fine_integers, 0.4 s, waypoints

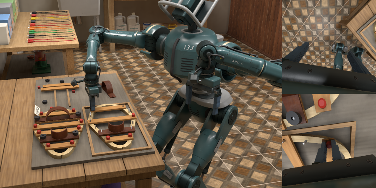R 411 -289 54, 1 0 -100, -42 -91 0, 15. L 379 343 274, 1 0 -100, 0 -100 0, 110. Base. Camera 1371 1055 855, -63 -66 -41, -72 69 0
41102,-28933,5402,-30670,6709,-162,1483,37894,34296,27385,31379,-1,80,11000,0,0,0

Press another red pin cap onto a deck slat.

41094,-28954,5702,-30654,6730,-82,0,38005,34234,27408,31388,0,48,11000,4,-10,1
